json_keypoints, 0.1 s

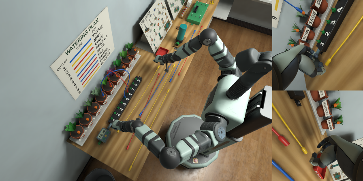R 545 -228 55, 0 -34 -94, 100 1 -1, 11, tips 15 23 90, 14 56 92, 5 36 62, -9 34 55. L 568 379 49, 3 19 -98, -99 12 -1, 11, tips 15 -23 91, 14 -56 92, 6 -37 62, -8 -34 55. Base. Camera 309 605 1151, 23 -42 -88, -89 -46 -1
{"right": {"points": [545.9, -187.3, 168.3, 529.8, -227.8, 55.4, 560.7, -227.6, 55.2], "thumb": [14.9, 22.8, 90.5], "index": [14.3, 56.2, 91.9], "middle": [5.4, 36.2, 62.3], "ring": [-8.8, 33.7, 55.3]}, "left": {"points": [564.1, 355.3, 166.3, 552.0, 380.3, 48.6, 583.0, 376.7, 48.7], "thumb": [14.9, -22.7, 90.7], "index": [14.5, -55.9, 91.7], "middle": [5.7, -37.0, 62.4], "ring": [-8.4, -33.9, 55.4]}, "base": [0.0, 0.0, 0.000]}

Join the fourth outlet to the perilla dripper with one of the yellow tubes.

{"right": {"points": [545.4, -190.8, 154.8, 529.7, -231.2, 41.8, 560.8, -231.0, 41.7], "thumb": [14.9, 22.0, 90.4], "index": [14.2, 56.5, 91.9], "middle": [4.7, 36.4, 62.3], "ring": [-8.4, 33.9, 54.7]}, "left": {"points": [566.2, 360.0, 159.1, 554.1, 385.2, 41.3, 585.3, 381.4, 41.5], "middle": [5.7, -37.0, 62.5], "ring": [-8.4, -33.8, 55.4]}, "base": [0.0, -0.1, 0.000]}
